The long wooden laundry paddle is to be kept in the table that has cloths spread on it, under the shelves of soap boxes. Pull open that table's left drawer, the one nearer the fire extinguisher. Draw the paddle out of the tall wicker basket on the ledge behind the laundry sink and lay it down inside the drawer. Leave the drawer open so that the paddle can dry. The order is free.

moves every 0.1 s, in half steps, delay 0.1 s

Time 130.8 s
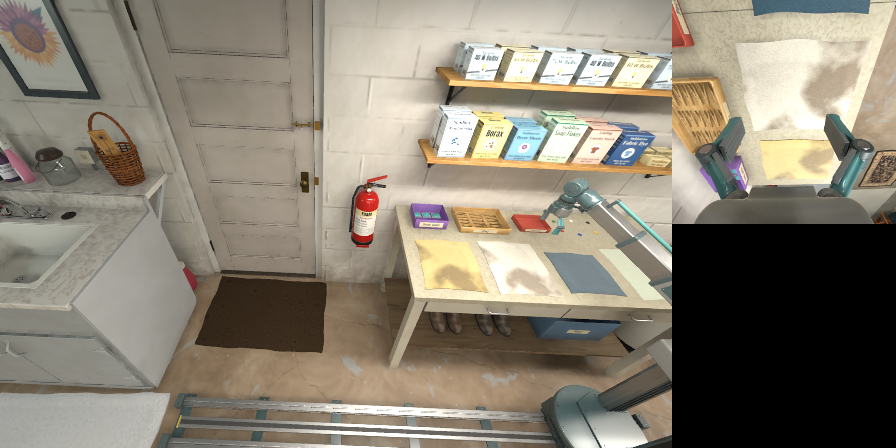C541 R763715509500600500497500400096e775666488

hold
R499504494500502500500
R498510486500506500500
R494522467500514500500
R491534447500522500500
R489548426500530500500
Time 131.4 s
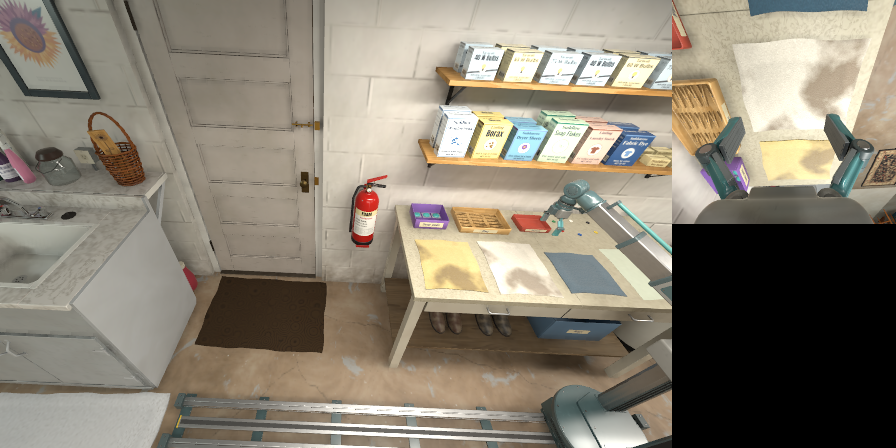C541 R763716507500600500494500400096e775668486

R489558409500536500500
R490566400500540500500
R492568394500542500500
R496562399500542500500
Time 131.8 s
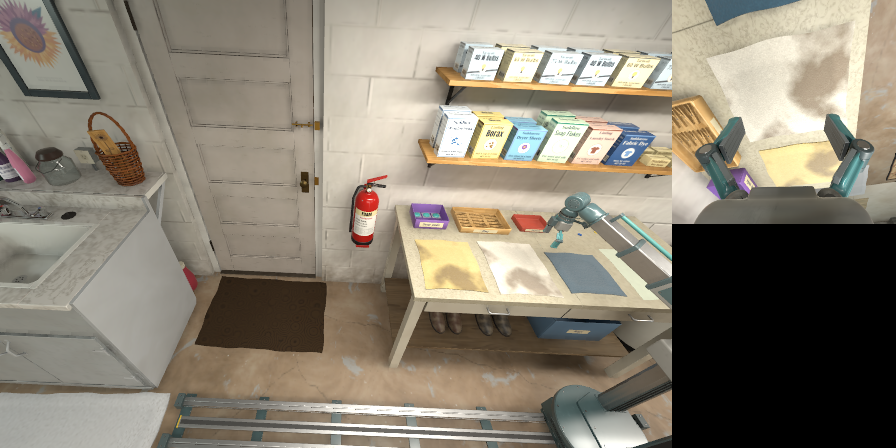C541 R761725493500600500475500403096e774676473

R497554407500538500500
R500544427499530502500
R501532447499522502500
R501518467
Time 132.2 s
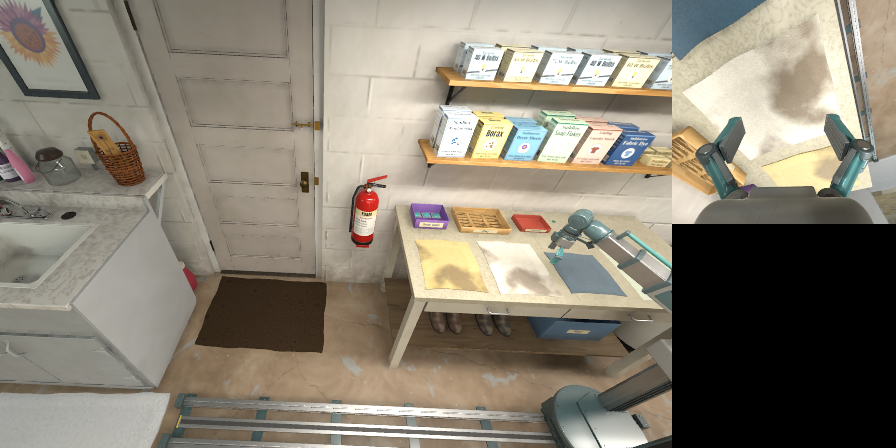C541 R760735477500600500454500411096e775685458

R500508483500506500500
hold
hold
hold
